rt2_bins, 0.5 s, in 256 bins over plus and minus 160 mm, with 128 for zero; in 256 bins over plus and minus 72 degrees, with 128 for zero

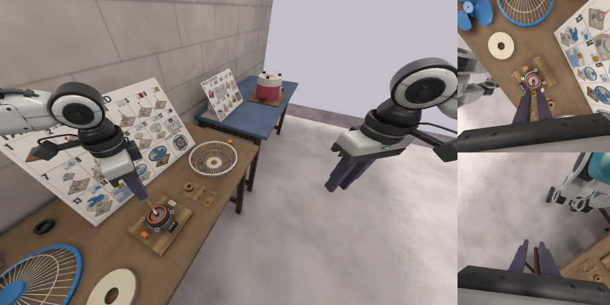R 380 -300 229, 0 0 -100, -17 98 0, 28. L 399 233 195, 0 0 -100, 82 57 0, 14. Base. Camera 153 -3 568, 73 -3 -68, -4 -100 0

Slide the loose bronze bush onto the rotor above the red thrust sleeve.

0 128 128 128 128 128 128 199 128 127 114 128 128 128 255 128 128 128
